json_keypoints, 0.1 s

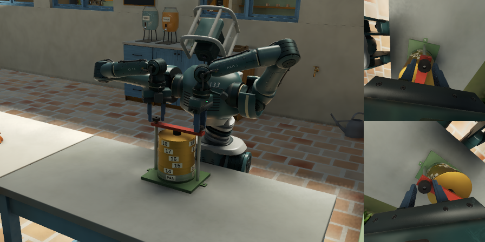R 346 -88 242, 0 -1 -100, -71 71 -1, 41. L 344 107 241, 0 -1 -100, 100 -1 0, 41. Base. Camera 1578 701 727, -83 -45 -32, -49 87 3
{"right": {"points": [345.0, -87.4, 361.9, 367.1, -110.0, 242.2, 324.0, -67.0, 241.7]}, "left": {"points": [343.7, 108.2, 361.3, 374.3, 106.8, 241.3, 313.7, 107.3, 241.2]}, "base": [0.0, 0.0, 0.000]}

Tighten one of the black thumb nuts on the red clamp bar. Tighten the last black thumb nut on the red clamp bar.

{"right": {"points": [344.5, -87.9, 362.0, 368.2, -109.0, 242.3, 323.1, -68.1, 241.7]}, "left": {"points": [344.0, 108.4, 361.5, 374.4, 106.8, 241.5, 313.8, 107.5, 241.5]}}
